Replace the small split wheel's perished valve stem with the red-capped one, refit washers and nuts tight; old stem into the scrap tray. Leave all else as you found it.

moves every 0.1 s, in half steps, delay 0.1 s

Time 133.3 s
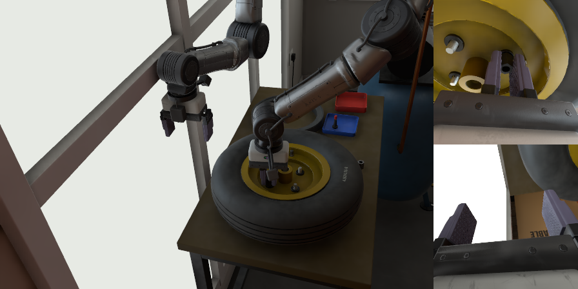C536 R466648467500600500594500465094e511617534 L515684457500600500401500511016e581588458

L503500500501374498500
L503500500501372498500e508512506
L503500500501372498500
L503500500501374498500
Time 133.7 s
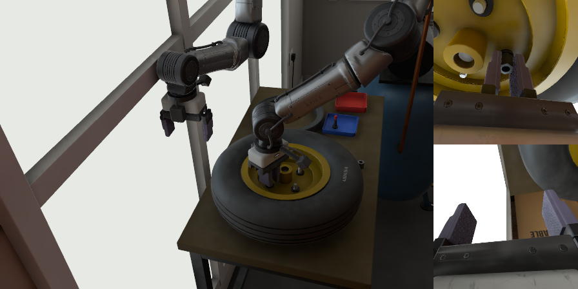C536 R466648467500600500594500465094e511617534 L515684457500600500430500429016e582591459

L503500500501374498500
L503500500503372500500e508512509
L503500500502372501500
L504500501502374501500
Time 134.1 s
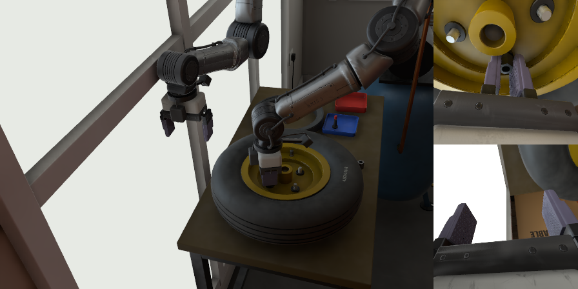C536 R466648467500600500594500465094e511617534 L515683457500600499512499401016e584593462

L503500503502374501500e509514511
L503500503502372501500
L503500503502372501500
L503502503502374501500
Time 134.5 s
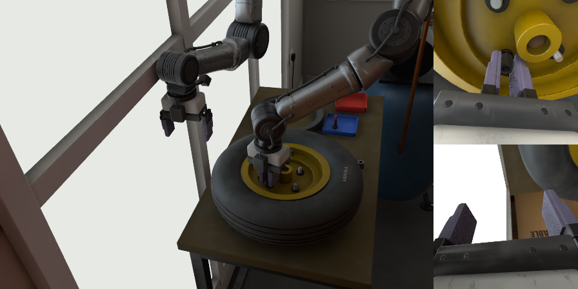C536 R466648467500600500594500465094e511617534 L515683457500600499585499447016e585596464

L502502501502374501500e507514516
L502502501502374501500
L502502501502374501500
L502502501500374500500e506514521
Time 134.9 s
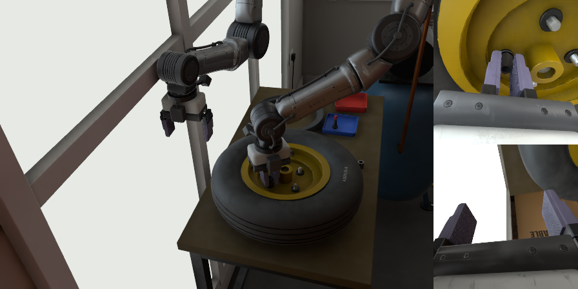C536 R466648467500600500594500465094e511617534 L515683457500600500594500534016e586599468

L502502501500374500500
L502502501500382500500
L502502501500422500500
hold
